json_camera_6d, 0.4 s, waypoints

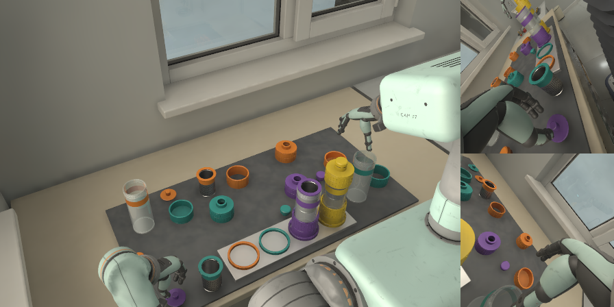R 326 -39 1089, 3 76 65, -61 -50 61, 81, tips 13 -8 104, 18 85 105, 4 86 106. L -127 296 922, 3 76 65, -52 57 -64, 28, tips 13 -19 104, 18 -59 105, 3 -60 105. Base. Camera 886, -3 -76 -65
{"right": {"position": [0.326, -0.039, 1.089], "rotation": [-0.789, 0.417, -0.451, -0.614, -0.497, 0.614], "gripper": 0.081, "thumb": [0.013, -0.008, 0.104], "index": [0.018, 0.085, 0.105], "middle": [0.004, 0.086, 0.106]}, "left": {"position": [-0.127, 0.296, 0.922], "rotation": [0.853, 0.321, -0.412, -0.521, 0.569, -0.636], "gripper": 0.028, "thumb": [0.013, -0.019, 0.104], "index": [0.018, -0.059, 0.105], "middle": [0.003, -0.060, 0.105]}, "base": [0.000, 0.000, 0.000]}

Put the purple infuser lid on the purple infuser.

{"right": {"position": [0.327, -0.039, 1.089], "rotation": [-0.789, 0.416, -0.452, -0.614, -0.497, 0.614], "gripper": 0.081, "thumb": [0.013, -0.008, 0.105], "index": [0.018, 0.086, 0.106], "middle": [0.004, 0.087, 0.106]}, "left": {"position": [-0.128, 0.301, 0.927], "rotation": [0.847, 0.328, -0.418, -0.531, 0.562, -0.634], "gripper": 0.028, "thumb": [0.013, -0.020, 0.104], "index": [0.018, -0.059, 0.105], "middle": [0.003, -0.060, 0.105]}, "base": [0.000, 0.000, 0.000]}
